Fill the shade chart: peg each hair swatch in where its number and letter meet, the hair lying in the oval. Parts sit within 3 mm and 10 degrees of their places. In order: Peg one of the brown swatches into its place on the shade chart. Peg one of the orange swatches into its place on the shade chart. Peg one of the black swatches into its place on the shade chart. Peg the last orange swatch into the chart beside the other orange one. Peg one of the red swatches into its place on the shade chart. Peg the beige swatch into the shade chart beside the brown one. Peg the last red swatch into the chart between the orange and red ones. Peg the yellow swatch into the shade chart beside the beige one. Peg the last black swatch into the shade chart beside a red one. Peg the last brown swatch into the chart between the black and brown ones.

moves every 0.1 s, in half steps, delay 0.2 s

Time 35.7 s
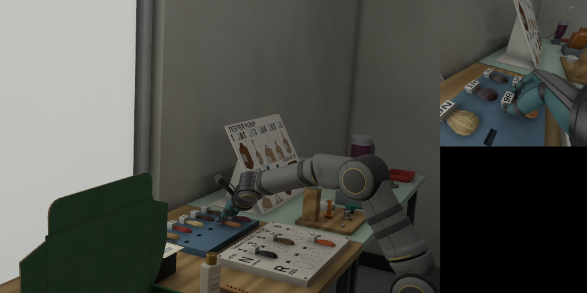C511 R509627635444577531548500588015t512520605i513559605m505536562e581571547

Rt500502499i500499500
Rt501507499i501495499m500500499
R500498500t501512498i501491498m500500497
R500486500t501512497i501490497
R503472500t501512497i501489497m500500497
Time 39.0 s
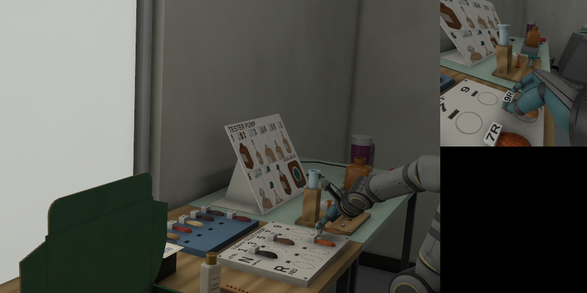C511 R575622618444577531548500588012t513522604i513556605m505537553e623561513

R497502500
R497506500
R497510500
R499514501
R499514501
R499514501
R499514501
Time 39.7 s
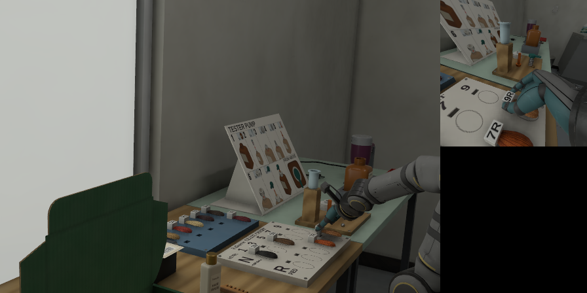C511 R575624618444577531548500588012t513522604i513556605m505537553e622561514

R500514500
hold
hold
R499502501
hold
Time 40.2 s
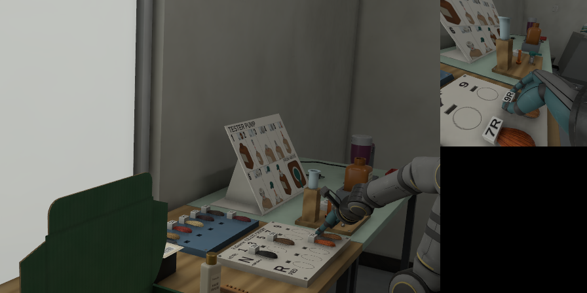C511 R575627618444577531548500588012t513522604i513556605m505537553e620561514

hold
R499500501t500509498i501491498
R499498501t500503499i500497499
Rt500499500i500501500
R500496503t500499500i500501500
R500486503t500498500i500502500
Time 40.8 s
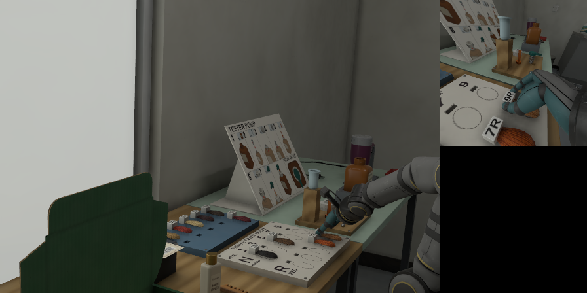C511 R575627618444577531548500588012t512522604i513556605m505537553e620561514

R494476506t500498500i500502500
R474468514t500494500i500505500m500500501
R451466524500500497500t500491500i500508500m500499505
R421474539497500494500t501493500m500499506
R399486550495500491500m500499506
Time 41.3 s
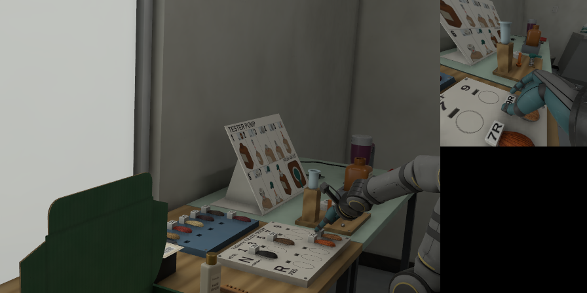C511 R574623619444577531548500588018t512519605i513560605m505537553e621561515

R381496558495500489500m500500505
R376500561493500487500
R376502561493500487500
R376502561492500486500
R379502561493500484500
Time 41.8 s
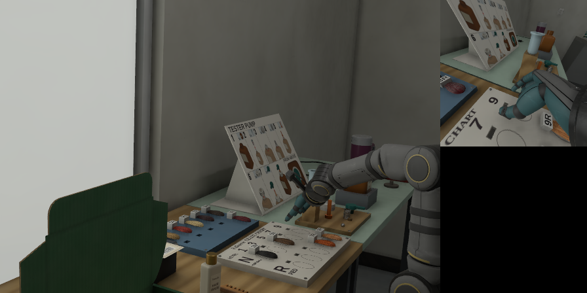C511 R554620629449581528548500588027t513512605i512567605m505536561e608560529

R380500560493500484500
R393500553495500486500
R410500545493500487500
R436500534495500489500
R456498523495500491500
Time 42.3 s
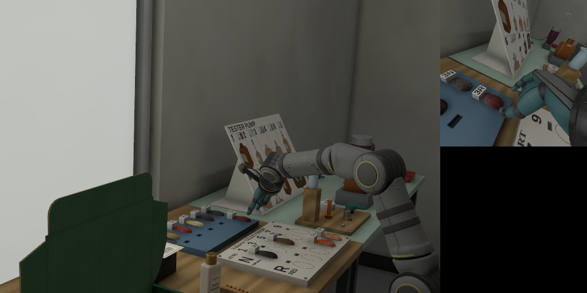C511 R528621641459588523549500587027t513512605i512567605m505536562e587569548

R476498512
hold
hold
hold
hold
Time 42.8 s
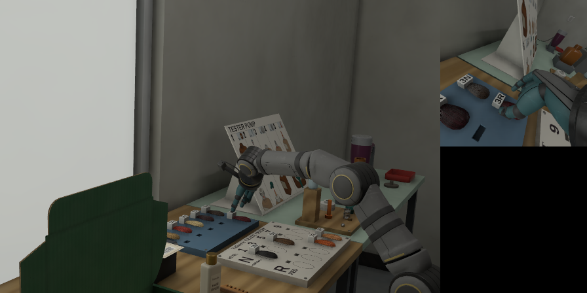C511 R519621646465592520549500587027t513512605i512567605m505536562e579577555

hold
hold
R503498500
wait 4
R494510503t500506500i500495500
R487520507
R481526510i500495500
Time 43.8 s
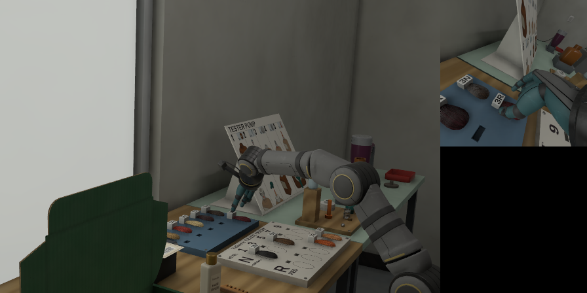C511 R519621646465591520549500587027t513512605i512567605m505536562e579577555

R481526510t500504500i500495500
R486522508t500504500i500495500
R491514505t500504500i500495500
R494506503t500504500i500494500
Rt500505500i500494500
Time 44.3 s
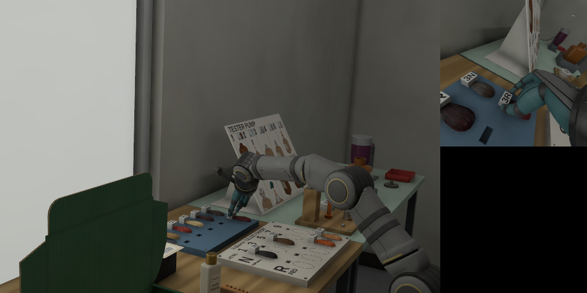C511 R516626648465591520549500587017t513519605i513560605m505536562e576580557

Rt500501500i500498500
Rt500505499i501495499
Rt500509497i501491497m500500498
Rt501511497i502489496m500500497
R500488500
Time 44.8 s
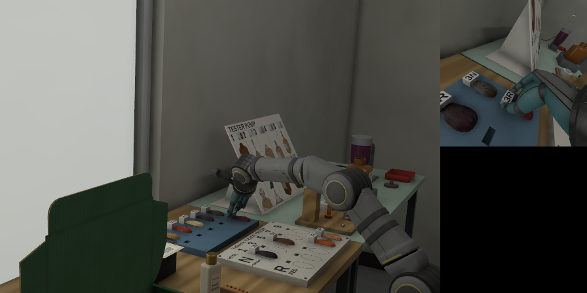C511 R516627648465591520549500587013t513521605i513556606m505536562e576581558

R501474499t501512497i502488497m500500497
R506454492i501489497
R515442478m500500497
R531450451
R547466422
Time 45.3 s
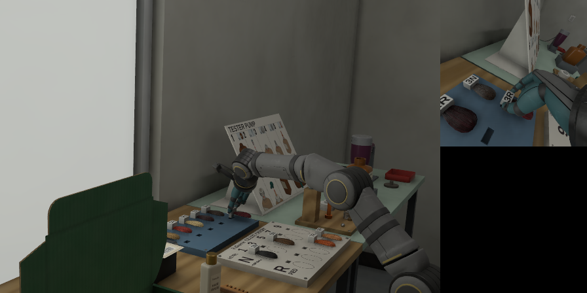C511 R516622647465591520549500587012t513522604i513555605m505536558e576580557

R560484401m500500498
R567494388
R572498384
R573500383499500499500m500501498
R572500384
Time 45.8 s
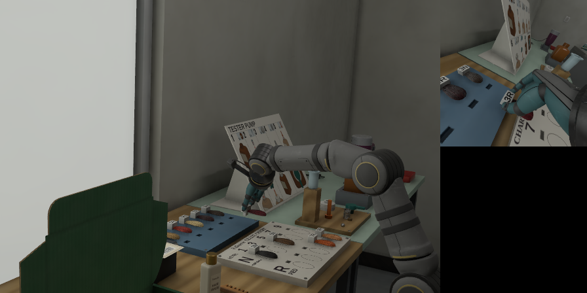C511 R527616629464591521549499587012t513522604i513555605m505536555e588567543

R572502384
R572502384
R572502384
R569500384e598508426
R566504390
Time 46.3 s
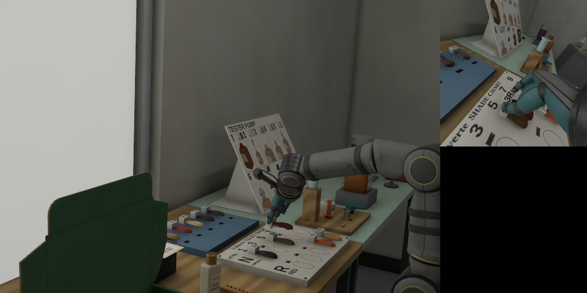C511 R542616604464591521548499588012t513522604i512555605m505537553e608560526

R556516408
R544530430
R526534458
R513532479
hold
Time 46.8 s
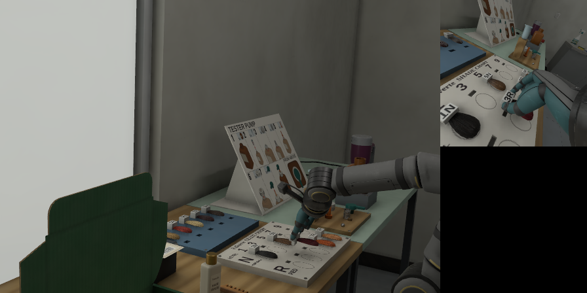C511 R555619584464591520548499588012t513522604i512555605m505537553e627562513

R500510500
hold
hold
hold
hold
hold
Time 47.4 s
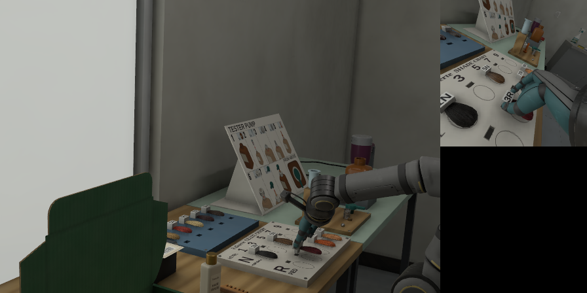C511 R556623582465591520548500587012t513522604i512555605m505537553e628563512

hold
R497500503
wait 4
R500504500
R500506500
R500510500
R500510503
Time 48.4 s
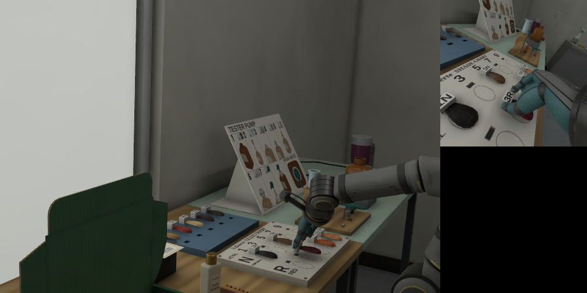C511 R555623582465591520548500587012t513522604i512555605m505537553e628563512

R500512503
R499514501
R500514500
R499514501
hold
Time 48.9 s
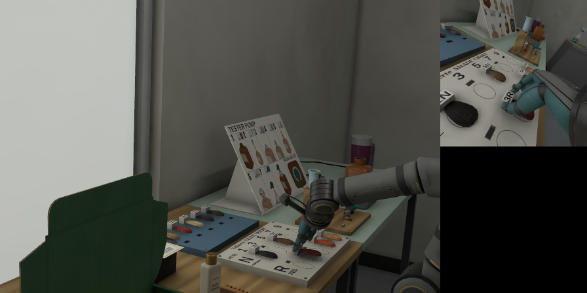C511 R555625582465591520548500587012t513522604i512555605m505537553e627563512

R499504501
hold
hold
Rt500506499i501494499
R499500501t500499500i500499500
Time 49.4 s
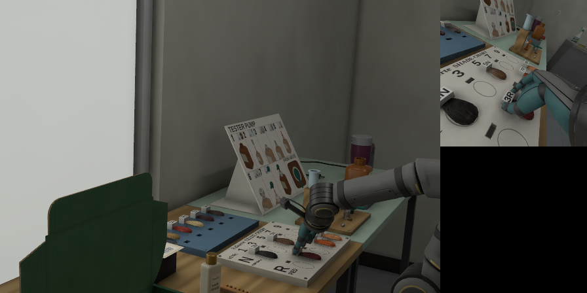C511 R555627582465591520548500587012t513522604i512555605m505537553e627563512

R499498501i500501500
R499496501t500498500i500501500
R497486503t500498500i500502500
R493476504t500497500i500503500
R472468508t500492500i500509500m500499503
R447466514i500509500m500500505
R415476524503500503500m500500506
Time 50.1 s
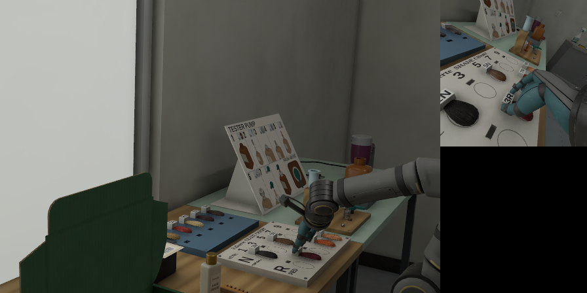C511 R555625582465591520548500587017t512519604i512558605m505537553e627563512

R389488532504500507500m500500505
R375498534505500511500m500500504
R369502534507500513500m500500503
R369504534508498514500m500500502
R368504535508498514500
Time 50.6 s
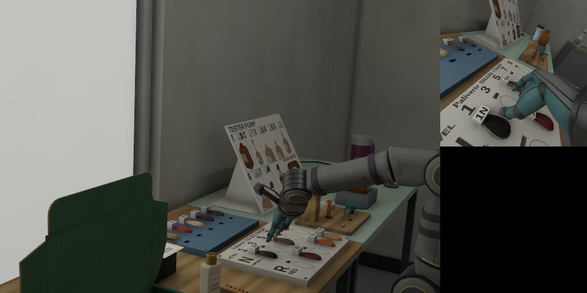C511 R537620587462590522549499587028t512512604i512567606m505537560e613560521

R366504534508498514500
R368504535508500514500
R369504534508500517500
R369504534508500517500
R369504534510500516500
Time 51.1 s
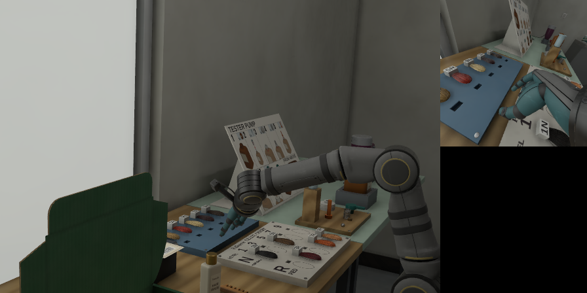C511 R509621594454585526548499588028t512511604i512567606m505537562e592563534

R372504534510500516500
R385504530510498516500
R405502525508498514500
R432500518507498513500
R453498512507500510500
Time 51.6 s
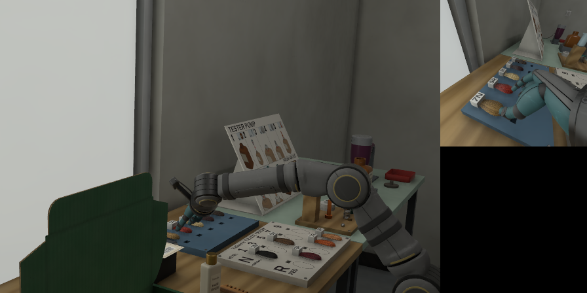C511 R481622601446578531549500587028t512511604i512567606m505537562e571576542

R476498507504500507500
hold
R497498503
hold
hold
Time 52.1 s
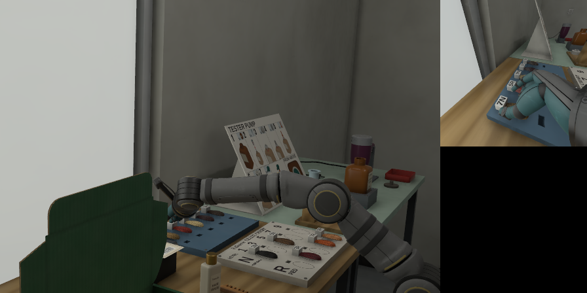C511 R471622604441573533549500587028t512511604i512567606m505537562e563584543

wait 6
R496508501t500505500i500495500
R490518507
R484526510t500505500i500495500
R484526510t500504500i500494500
R487520507t500504500i500494500
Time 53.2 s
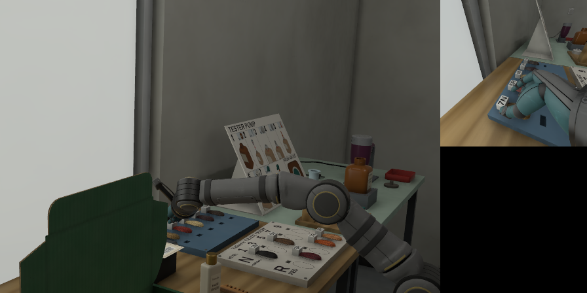C511 R470623604440573533548500588024t513514604i512564606m505537562e563585543

R491512505t500504500i500494500
Rt500504500i500494500
Rt500504500i500494500
Rt500501500i500497500
Rt500505499i501494498
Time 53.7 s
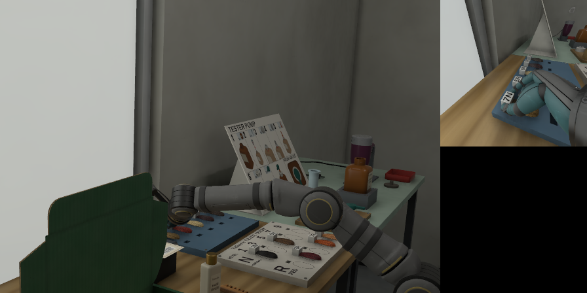C511 R468627606440573533548499588015t513519605i512556606m505537562e560589544

Rt501509498i502490497m500500497
R500498500t501512497i502489496
R500486500
R503472500t501512497i502489497m500500497
R514452503
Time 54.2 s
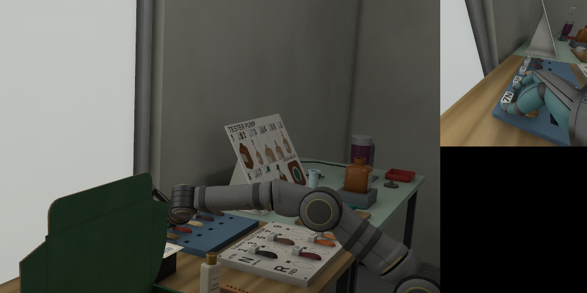C511 R468627606440573533548500588013t513520605i513554605m505537560e560589544

R531442506m500500497
R565448510
R597466515i501488496m500500498
R626484518
R638494520m500500498
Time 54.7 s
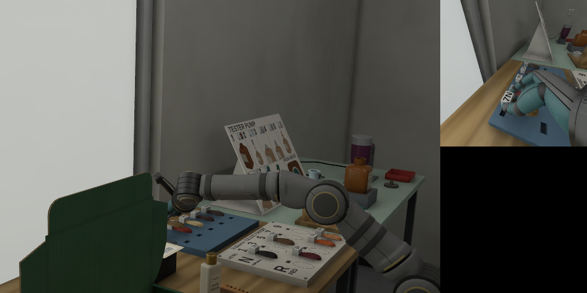C511 R472618606440573533548500588012t513521604i514555606m505537556e564583544

R642500518
R644502520
R644502520m500501499
R642502521
R642502521
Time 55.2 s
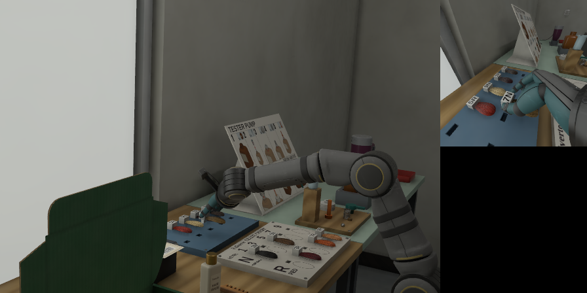C511 R500616610440572534548499588012t513521604i513554605m506537554e586566538

R641502520
R641500520
R634502518
R616514517
R590528513
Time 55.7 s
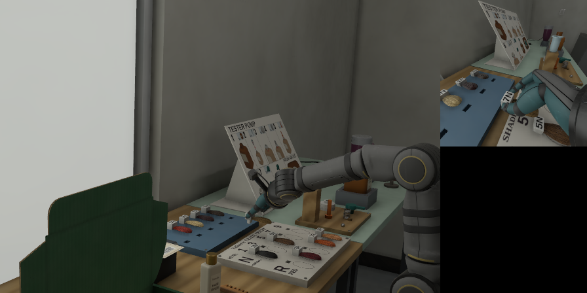C511 R531616615440573533548499588013t513521604i513554605m506538553e606560528

R555534508
R528534503499500499500
R510524502
hold
hold
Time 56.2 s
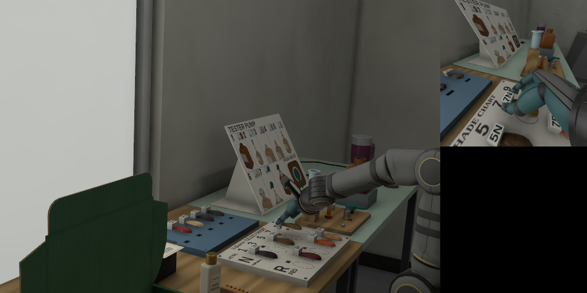C511 R549621617440573533548500588013t513521604i513554605m506538553e613560522

hold
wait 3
R497500503
hold
hold
hold
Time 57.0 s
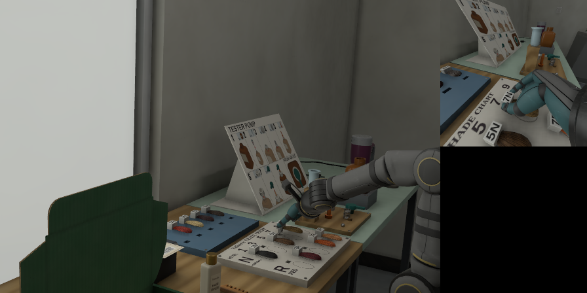C511 R549622617440573533548500588013t513521604i513554605m506538553e613560523

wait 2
R500504503
R500506503
R500510503
R500510500
R500512500
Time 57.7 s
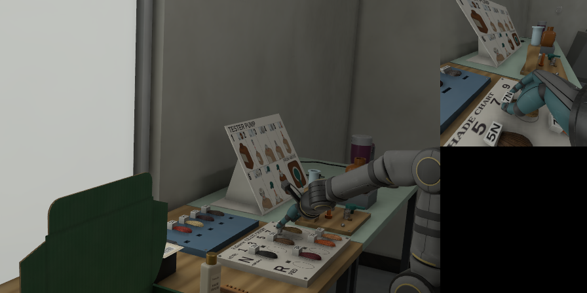C511 R549623617440573533548500588013t513521604i513554605m506538553e612560523

R500512500
R501512501
R500512503
R500512503
R499510501
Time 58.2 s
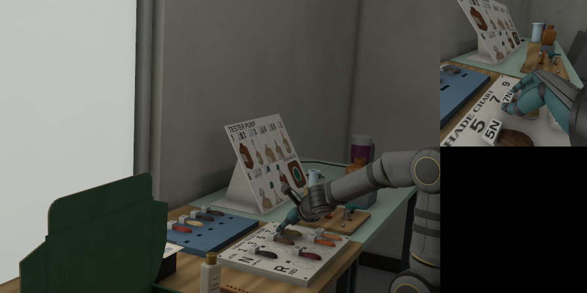C511 R549626617440573533548500588013t513521604i513554605m506538553e612560524

hold
hold
hold
Rt502509498i501492498
R499498501t500503499i500497499
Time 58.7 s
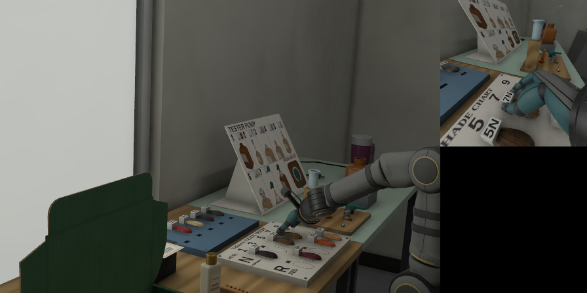C511 R549627617440573533548500588013t513521604i513554605m506538553e611560525

Rt500499500i500501500
R499496501t500499500i500501500
R499488501t500498500i500502500
R496476501t500498500i500502500
R477468500t500494500i500507500m500500501
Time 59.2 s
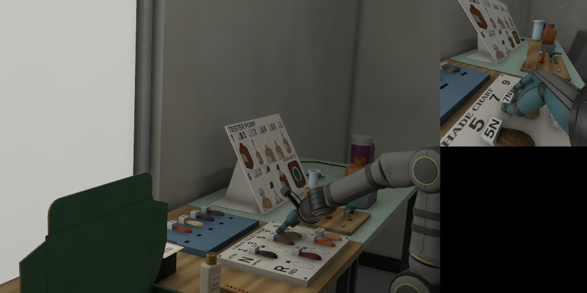C511 R549627617441573533548500588016t513519604i513556605m506538553e611560524

R453466500t500492500i500510500m500499504
R418474501499500499500t500494500m500500505
R392484501499500496500t500497500m500500505
R376496500497500494500m500500505
R370500500497500494500
